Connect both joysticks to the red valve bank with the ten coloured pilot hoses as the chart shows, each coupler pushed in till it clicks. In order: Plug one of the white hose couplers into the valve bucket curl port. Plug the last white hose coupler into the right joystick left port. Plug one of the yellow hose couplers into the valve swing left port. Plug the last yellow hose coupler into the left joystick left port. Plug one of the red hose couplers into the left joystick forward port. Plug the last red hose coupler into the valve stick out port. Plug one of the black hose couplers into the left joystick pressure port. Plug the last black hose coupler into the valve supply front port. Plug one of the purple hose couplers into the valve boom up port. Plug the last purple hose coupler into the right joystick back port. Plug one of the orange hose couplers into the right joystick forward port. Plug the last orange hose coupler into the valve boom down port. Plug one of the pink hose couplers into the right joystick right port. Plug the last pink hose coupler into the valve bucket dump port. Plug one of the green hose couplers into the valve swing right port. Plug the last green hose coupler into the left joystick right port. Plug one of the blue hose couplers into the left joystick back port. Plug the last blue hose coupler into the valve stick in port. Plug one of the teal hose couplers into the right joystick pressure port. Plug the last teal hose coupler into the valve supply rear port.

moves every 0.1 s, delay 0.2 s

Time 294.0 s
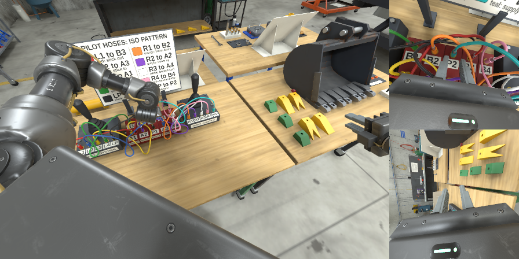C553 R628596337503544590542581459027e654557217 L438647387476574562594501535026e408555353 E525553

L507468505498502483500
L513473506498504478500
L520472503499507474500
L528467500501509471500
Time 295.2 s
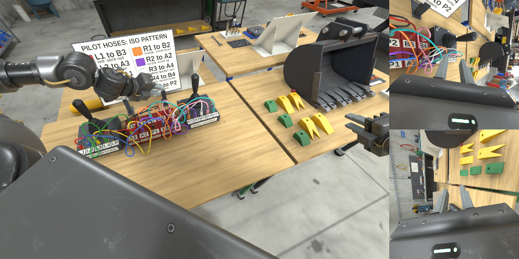C553 R628596337503544590542581459027e654557217 L463600381553558562571429505026e365548321 E525553

L505490496
L502496499501501498500
hold
hold
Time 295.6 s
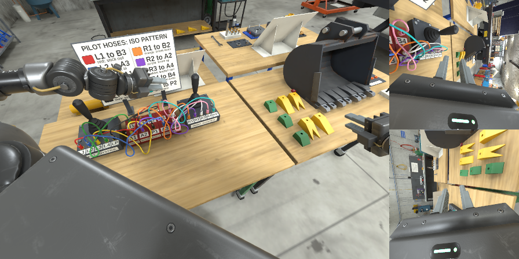C553 R628597337503544590542581459027e654557217 L467591378565544561560420495026e361549316 E525553

hold
hold
hold
hold
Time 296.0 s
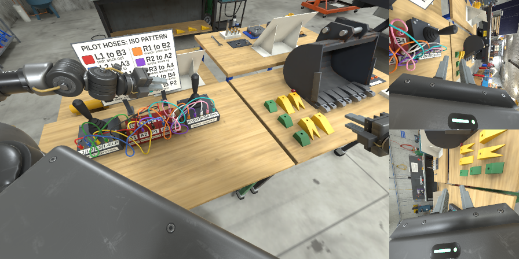C553 R628597337503544590542581459027e654557217 L467591378566544561559420494026e361549315 E525553

hold
hold
hold
hold
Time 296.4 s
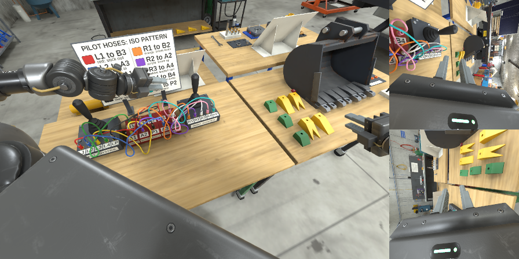C553 R628597337503544590542581459027e654557217 L467591378566544561559420494026e361549315 E525553

done
